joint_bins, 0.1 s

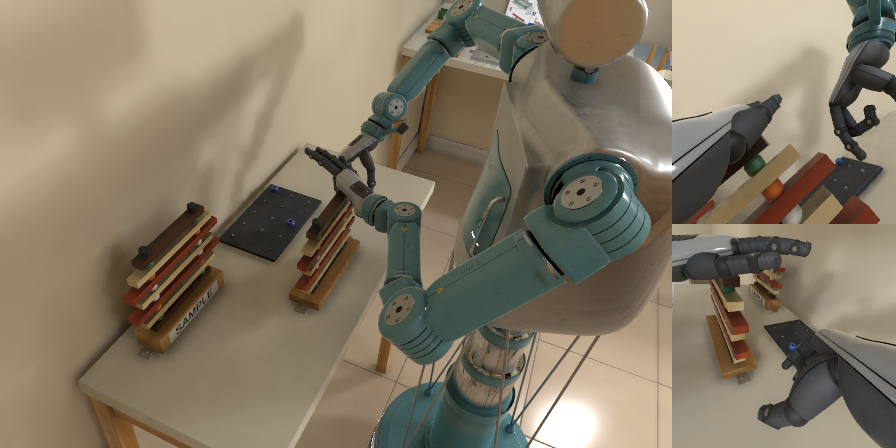R joints 84 74 -122 113 97 -9 11, 369 -241 83, -17 47 -87, 94 34 0, 39, tips 15 10 124, 15 84 125, 7 43 74. L joints 46 12 -92 101 -41 -52 90, 421 -143 140, 56 -46 -69, -56 40 -73, 30, tips 55 -104 75, 27 -143 97, 4 -153 102. Torso joints 419. Camera 353 841 892, 4 -76 -65, -99 -10 6

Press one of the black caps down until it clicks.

128 128 128 128 128 128 128 105 128 128 128 128 128 128 128 128 128 128 128 128 128 128 128 128 78 128 128 128 128 128 128 128 128 128 128
